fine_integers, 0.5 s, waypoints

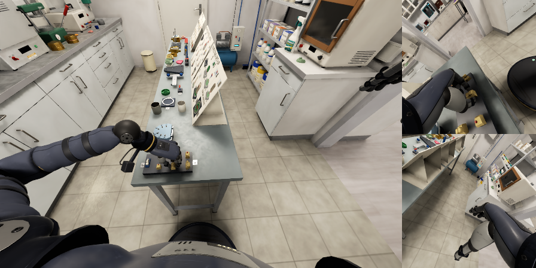R 416 -375 348, 0 0 -100, 100 0 0, 96, tips 15 -12 123, 21 106 124, 4 106 125, -13 107 122, -28 104 102. L 365 146 33, 0 0 -100, -16 99 0, 5, tips 15 -33 124, 15 -60 125, 6 -44 71, -10 -40 63, -21 -39 57. Base. Head 6 50. Camera 127 8 528, 64 7 -77, 10 -99 0
41645,-37485,34828,-22211,-22215,-7,9600,1494,-1206,12305,2111,10566,12423,395,10634,12532,-1254,10670,12162,-2815,10436,10223,36462,14611,3318,2541,-31286,60,457,1499,-3262,12408,1548,-6043,12538,643,-4395,7124,-991,-4025,6334,-2085,-3946,5700,0,0,0,1048,8717

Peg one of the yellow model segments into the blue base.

41647,-37497,34828,-22209,-22221,-14,9600,1492,-1200,12307,2112,10562,12425,393,10631,12533,-1256,10666,12164,-2816,10434,10224,37193,14937,7667,1591,-31349,-71,0,1600,-4445,12049,1708,-4914,12168,650,-4411,6584,-983,-4017,5909,-2064,-3948,5410,-1,0,-1,1023,8694
